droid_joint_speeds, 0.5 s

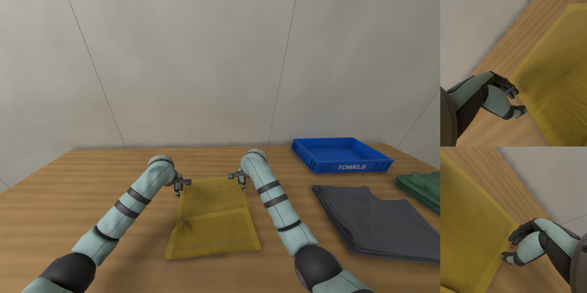R joints 65 7 -7 71 41 -107 53, 669 -92 48, -8 -1 -100, 99 7 -8, 26, tips 13 20 104, 18 59 105, 3 59 105. L joints 58 28 -21 88 62 -112 73, 632 171 47, -9 -1 -100, -99 -6 9, 26, tips 13 -20 104, 18 -59 105, 4 -59 105. Torso joints 176. Base. Head 0 18. Camera 203 1 517, 86 0 -51, 0 -100 0

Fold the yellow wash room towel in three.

[0.19, 0.12, -0.21, -0.39, -0.01, 0.45, -0.09, 0.61, 0.000, -0.005, 0.000, 0.001, 0.006, -0.001, -0.001, 0.004, -0.001, 0.12, -0.02, -0.06, -0.27, -0.23, 0.29, -0.12, 0.61, 0.000, 0.006, 0.000, 0.000, -0.006, 0.000, 0.000, -0.005, 0.001, -0.001, 0.000, 0.000, 0.000, 0.00, 0.00]
